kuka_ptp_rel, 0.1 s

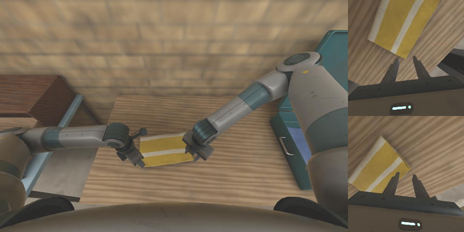R joints 85 23 -127 134 -126 64 -15, 360 -88 90, 3 7 -100, -69 -72 -7, 46. L joints 48 47 -84 140 54 -91 45, 330 174 90, -3 -7 -100, -70 -71 7, 50. Torso joints 813. Base. Head 0 54. Camera 128 1 748, 59 0 -81, 0 -100 0

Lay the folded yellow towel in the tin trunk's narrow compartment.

R: PTP_REL {A1 0.23, A2 0.40, A3 -0.06, A4 -0.69, A5 0.26, A6 -0.83, A7 -4.61}
L: PTP_REL {A1 -0.49, A2 0.41, A3 1.10, A4 -0.69, A5 0.31, A6 0.57, A7 2.63}
L: GRIP(48.1)
